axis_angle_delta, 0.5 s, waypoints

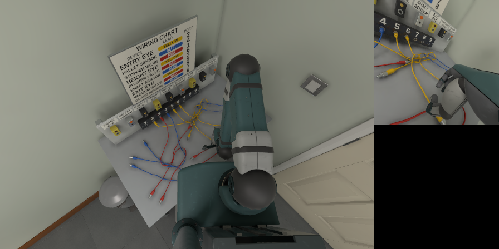R 377 12 65, 14 15 -98, 97 -23 10, 12, tips 17 28 106, 18 66 107, 6 43 74. Camera 5 172 941, 47 -1 -88, -2 -100 0

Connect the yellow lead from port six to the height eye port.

position: 4.0 10.4 -0.4; rotation: -0.44 -0.03 0.90 43.5; gripper: 1.3; thumb: 0.1 0.0 0.1; index: 0.0 0.0 0.1; middle: 0.0 0.0 0.1
